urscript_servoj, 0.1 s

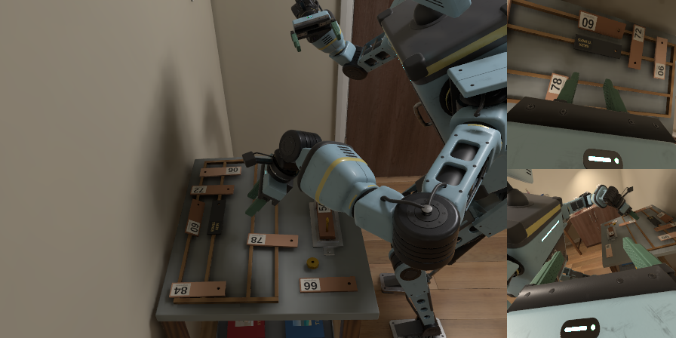R joints 54 41 9 121 -49 88 -26, 370 -215 271, -14 98 -15, 98 11 -19, 110. L joints 105 60 -80 119 -127 69 62, 563 265 72, 57 -7 -82, -5 -100 6, 46. Torso joints 358. Base. Camera 467 990 754, 9 -78 -62, -100 -5 -9
servoj([0.9502, 0.7071, 0.1598, 2.1178, -0.8609, 1.5413, -0.4576]) # right
rq_move(0) # right
servoj([1.8349, 1.0537, -1.3998, 2.0852, -2.2193, 1.2089, 1.0818]) # left
rq_move(149) # left
set_torso([0.358])
set_base([0.000, 0.000, 0.0000])

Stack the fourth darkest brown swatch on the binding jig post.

servoj([1.8348, 0.9599, -1.3879, 2.0158, -2.2599, 1.3206, 1.2397]) # left
